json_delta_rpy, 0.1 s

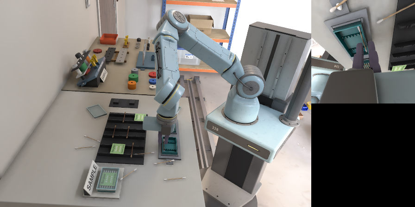R 508 -85 41, 0 -1 -100, 62 -78 1, 10. Camera 1060 328 639, -64 -54 -54, -67 74 5

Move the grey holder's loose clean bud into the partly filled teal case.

{"arm": {"position": {"x": 4.5, "y": 2.6, "z": 5.5}, "rotation": {"roll": -0.3, "pitch": 0.6, "yaw": -6.6}}}
